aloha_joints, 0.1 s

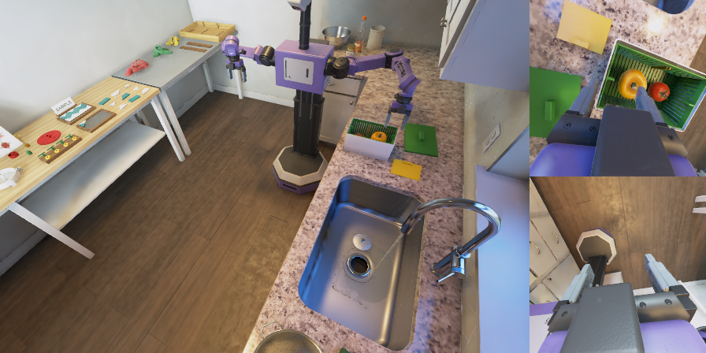R joints 158 90 55 131 -5 -150 108, 324 -335 1160, 0 0 -100, 0 -100 0, 94. L joints 75 121 110 104 -50 -91 22, 334 629 1086, 33 2 -94, 17 -98 4, 70. Torso joints 791. Base. Camera 1527 567 1945, -54 -35 -76, -47 88 -7
[1.304, 2.110, 1.926, 1.813, -0.873, -1.585, 0.378, 0.75, 2.756, 1.563, 0.953, 2.293, -0.091, -2.614, 1.887, 1.00, 0.791, 0.000, 0.000, 0.000]

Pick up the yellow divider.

[1.351, 2.100, 1.891, 1.751, -0.880, -1.541, 0.271, 0.75, 2.756, 1.561, 0.953, 2.293, -0.091, -2.613, 1.887, 1.00, 0.791, 0.000, 0.000, 0.000]
